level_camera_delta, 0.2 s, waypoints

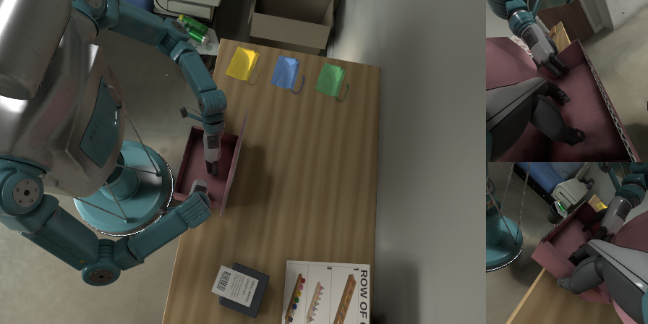R -53 1095 218, -4 98 -19, 21 19 96, 6, tips 15 36 124, 21 56 124, 5 57 122. L -18 1102 361, 0 100 0, -13 0 99, 66, tips 15 -6 125, 21 -86 125, 4 -88 125. Base. Camera 1919, 8 95 30, 100 -8 0

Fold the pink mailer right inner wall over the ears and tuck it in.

R501504499500501500494t500508498i500498500m500500500 L499513503501500501501t500499500i500499500m500500501 B500500500
